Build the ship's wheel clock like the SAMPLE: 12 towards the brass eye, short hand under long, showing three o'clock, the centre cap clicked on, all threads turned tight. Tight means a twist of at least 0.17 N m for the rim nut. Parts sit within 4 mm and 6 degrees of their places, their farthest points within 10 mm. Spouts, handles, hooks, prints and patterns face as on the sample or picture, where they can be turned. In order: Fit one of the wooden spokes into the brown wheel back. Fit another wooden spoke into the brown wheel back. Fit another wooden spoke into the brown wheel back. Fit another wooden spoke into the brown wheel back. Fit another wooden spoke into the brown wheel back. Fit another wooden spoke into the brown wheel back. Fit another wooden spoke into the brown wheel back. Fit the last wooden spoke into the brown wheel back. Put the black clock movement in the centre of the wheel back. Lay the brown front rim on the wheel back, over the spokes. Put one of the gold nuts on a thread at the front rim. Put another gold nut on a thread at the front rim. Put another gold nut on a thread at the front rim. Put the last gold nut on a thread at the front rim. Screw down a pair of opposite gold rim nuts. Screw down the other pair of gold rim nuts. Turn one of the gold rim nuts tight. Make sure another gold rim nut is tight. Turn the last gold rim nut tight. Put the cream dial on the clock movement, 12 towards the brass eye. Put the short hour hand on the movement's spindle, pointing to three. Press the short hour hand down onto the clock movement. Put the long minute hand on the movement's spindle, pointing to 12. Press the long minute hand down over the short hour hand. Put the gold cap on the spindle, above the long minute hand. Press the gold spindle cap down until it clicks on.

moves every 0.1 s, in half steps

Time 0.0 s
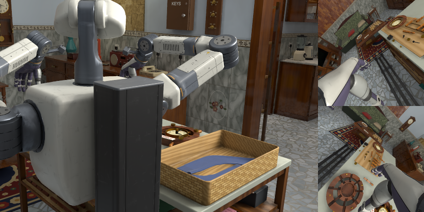C515 R471573615500600500430500572096t515488623i521606624m504606625r487607622l472604602e558526554 L378574588500600500570500428096t515512623i521394624m504394625r487393622l472396602e361553498

hold
R500494500 L500494500
R500480500e500482500 L500480500e500482500
R500462500e500464500 L500462500e500464500
R500450500e500452500 L500448500e500450500
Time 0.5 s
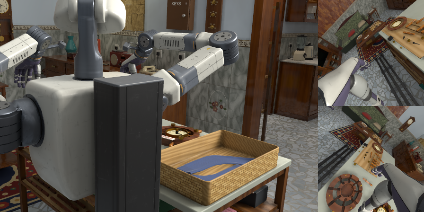C515 R471568615500600500430500572096t515488623i521606624m504606625r487607622l472604602e558523554 L378569588500600500570500428096t515512623i521394624m504394625r487393622l472396602e361550498

R501450498e500454500 L500450500e500452500
R500456500e500454500 L500456500e500456500
R499470502e500460500 L500470500e498466499
hold
hold
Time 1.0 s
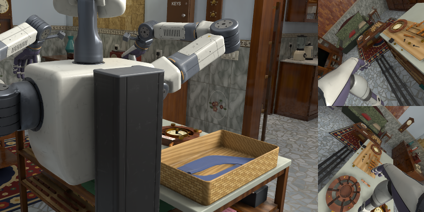C515 R471561615500600500430500572096t515488623i521606624m504606625r487607622l472604602e558513554 L378561587500600500570500428096t515512623i521394624m504394625r487393622l472396602e361540498

hold
hold
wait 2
B501500498
B503500493
R500500500 B506500486
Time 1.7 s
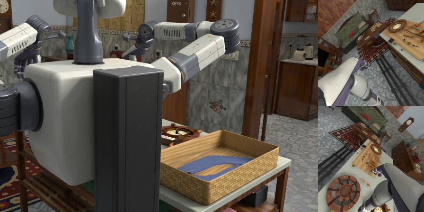C515 R471560615500600500431500572096t515488623i521606624m504606625r487607622l472604602e558513553 L378561588500600500569500428096t515512623i521394624m504394625r487393622l472396602e361540499

B509500479
B512500472
B515501466
B518502460
B522502454
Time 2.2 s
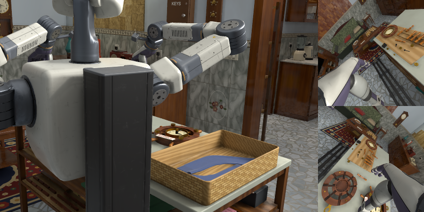C515 R483560619500600500439500579096t515488623i521606624m504606625r487607622l472604602e563513548 L388561601500600500561500421096t515512623i521394624m504394625r487393622l472396602e361540515

B525502450
B528504443
B531507438
B535509433
B538510429
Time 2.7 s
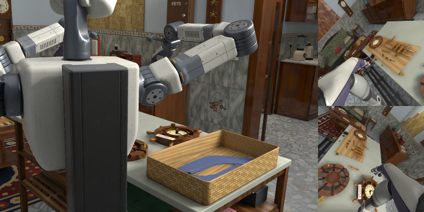C515 R504560622500600500456500590096t515488623i521606624m504606625r487607622l472604602e567513536 L407561624500600500544500410096t515512623i521394624m504394625r487393622l472396602e363540545

B540513425
B542517423
B545521419
B546525415
B546528412
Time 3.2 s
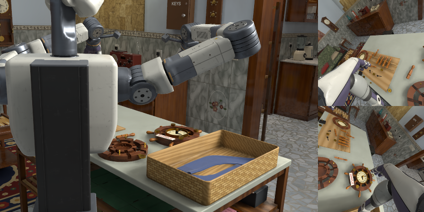C515 R526560618500600500483500599096t515488623i521606624m504606625r487607622l472604602e563513518 L434561648500600500517500401096t515512623i521394624m504394625r487393622l472396602e370540583

B546532411
B545536410
B543539410
B541542409
B537544410
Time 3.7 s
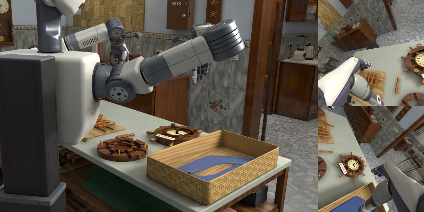C515 R540561603500600500515500599096t515488623i521606624m504606625r487607622l472604602e544513497 L462561661500600500485500401096t515512623i521394624m504394625r487393622l472396602e381540620

B534545411
B531547411
B526548413
B522547415
B519545418
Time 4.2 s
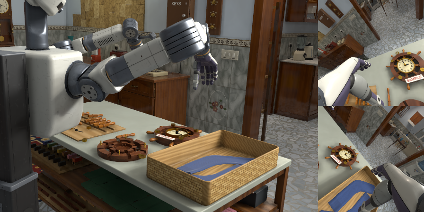C515 R542560580500600500545500589096t515488623i521606624m504606625r487607622l472604602e513513477 L486561659500600500455500411096t515512623i521394624m504394625r487393622l472396602e396540645

B515543421
B511541425
B508539428
B506536433
B504532437
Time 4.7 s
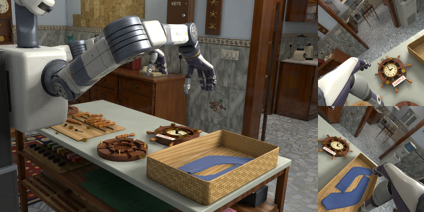C515 R534560554500600500567500574096t515488623i521606624m504606625r487607622l472604602e479513463 L500561645500600500433500425096t515512623i521394624m504394625r487393622l472396602e410540655

B502529442
B500525448
B499522453
B499518459
B499515466
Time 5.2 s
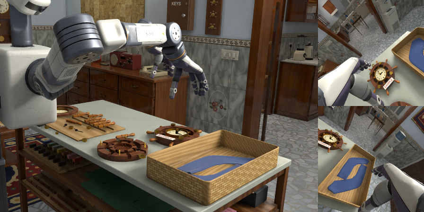C515 R524560535500600500579500561096t515488623i521606624m504606625r487607622l472604602e453513455 L507561630500600500421500439096t515512623i521394624m504394625r487393622l472396602e420540657

B498512472
B498509478
B499506485
B500503491
hold
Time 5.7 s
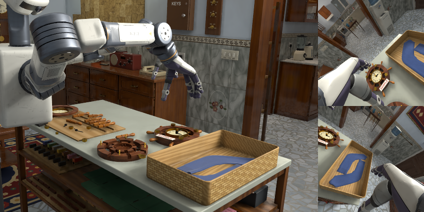C515 R519560527500600500583500555096t515488623i521606624m504606625r487607622l472604602e442513453 L509561623500600500417500445096t515512623i521394624m504394625r487393622l472396602e424540656

hold
hold
hold
hold
Li499500500m500505500r500501500
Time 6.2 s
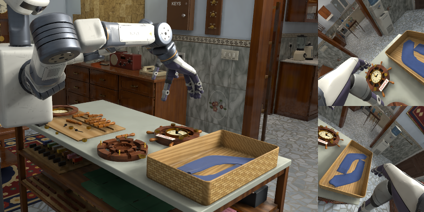C515 R519560526500600500583500555096t515488623i521606624m504606625r487607622l472604602e442513452 L509561623500600500417500445096t515512623i521394624m504394625r487393622l472396602e425540656

Li497500500m500529496r500518501l500505503
Li496500500m501553477r501548490l503533506
Li496500500m502551460r502562461l507560489
Li497500500m502529456r502542450l507556459
Lr501516463l502527455
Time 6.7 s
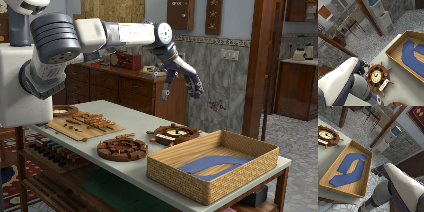C515 R519560526500600500584500555096t515488623i521606624m504606625r487607622l472604602e442513452 L509561623500600500417500445073t515512623i516395624m506455586r489459585l478457590e425540656

Lm500501490r501502482l501504474
Lm500501497
L499502502r500499496l501500498
L490508510500504500500r500500498
L475518521500510500500r500500498l500500498
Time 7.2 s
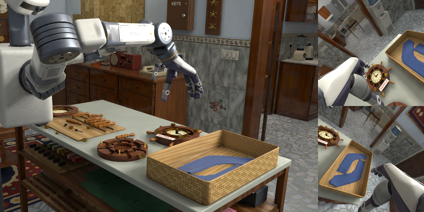C515 R519560526500600500584500555096t515488623i521606624m504606625r487607622l472604602e442513453 L508561624500600500416500445072t515512623i515396624m506457574r490460567l479461562e424541657

L453534542500522500500r500500499l500500498
L431550563500532500500l500500498
L416562576500538500500
L410564579499540502500e398562608
L409566581499542502500e387556599
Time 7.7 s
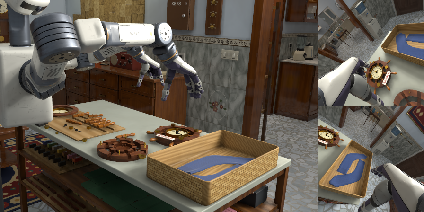C515 R519560527500600500583500555096t515488623i521606624m504606625r487607622l472604602e442513452 L494572636501600501406501466072t515512623i515396624m506457574r490460566l479461560e407554679

L410566579499542502500t500496501i500504501e380552585
L410568579499542502500t500488501i500512501
L410566579499542502500t500487501i500512500
L409566581500542500500t500487500i500509499
L410566579500540500500t500488500i500510499
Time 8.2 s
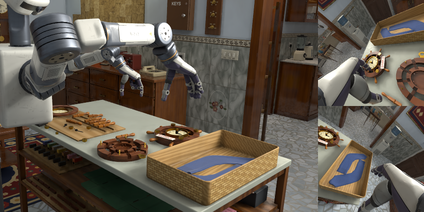C515 R519560527500600500584500555096t515488623i521606624m504606625r487607622l472604602e442513452 L469590657500600500400500505050t515498624i515410625m506457574r490460566l479461560e375566696

L409568581500540500500t500487500i500513500
L412566578499542502500t500487500i500513500
L412566581499542502500t500489500i500512500
L412566581500542500500t500491500i500510500
L412566581500542500500t500492500i500504500e410492497
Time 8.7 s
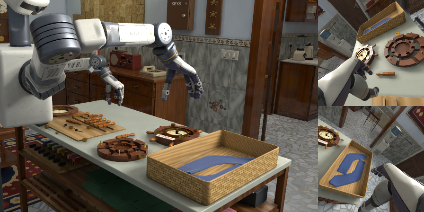C515 R519560527500600500584500555096t515488623i521606624m504606625r487607622l472604602e442513452 L446607677500600500408500539023t515480624i515429625m506457574r490460566l479461560e344570699

L412568578500542500500t500498500i500503500
L422578568502540501500i499500500
L436588557502538501500t500496499i500507499m500500499r500500499l500500499
L462578534500530500500t500498500i500501500m500499500r500499500
L483558517500522500500t500494499i500505499
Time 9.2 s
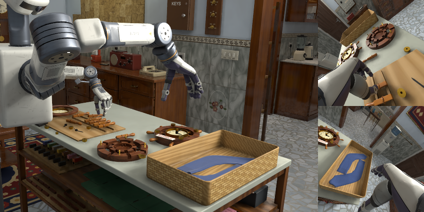C515 R519560527500600500584500555096t515488623i521606624m504606625r487607622l472604602e442513452 L428624692500600500424500565015t515475624i515434625m506457574r490460565l479461560e333571697

L497530503t500500501i500498500m500500501r500500501
Lt500501500
hold
hold
hold
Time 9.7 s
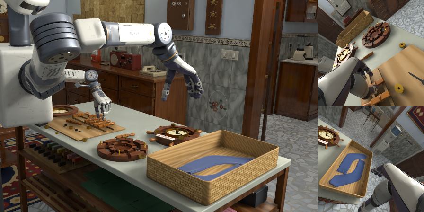C515 R519560526500600500584500555096t515488623i521606624m504606625r487607622l472604602e442513452 L427630693500600500428500570016t515475624i516432625m506457575r490460566l478461559e334573697

L503510500
L506524499500502500500
L506542499
L503550500t500496500i500503500
L500544500
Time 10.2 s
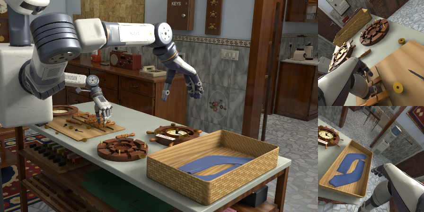C515 R519560527500600500584500555096t515488623i521606624m504606625r487607622l472604602e442513452 L428638693500600500429500571013t515473624i516434625m506457574r490460566l478461559e335576696

L500532500t500496500
Lt500496500i500503500
L500504500
L500500500t500497500i500503500
Lt500497500i500503500
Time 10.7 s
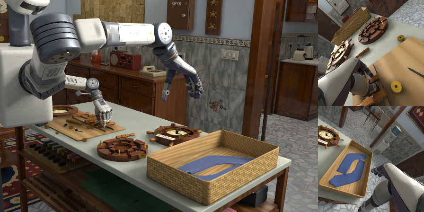C515 R519560526500600500584500555096t515488623i521606624m504606625r487607622l472604602e442513452 L428641693500600500429500571007t515468624i516437625m506457574r490460566l478461559e336577696

Lt500497500i500503500
Lt500497500i500503500
Lt500496500i500504500
Lt500498499i500503499m500500499r500500499
Lt500493498i501506498m500500497r500500497l501499498
L500492500t501490496i502510496
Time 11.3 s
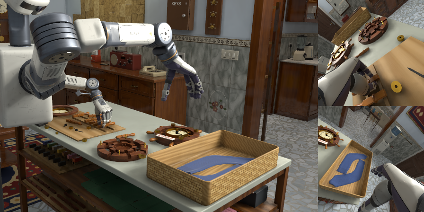C515 R519560527500600500584500555096t515488623i521606624m504606625r487607622l472604602e442513452 L428641693500600500429500571003t515465624i516440625m506456573r490460564l479461558e336577696

L500480500m500500497r500500497l501499497
L506458489501506498500t501489497i501510497m500500497r500500497
L517438473500518500500m500500497r500500497l500500498e519484508
L534438445500530500500m500500497r500500497l500500498e542492508
L552460419498538499500m500500497r500500497l500500498e569508504
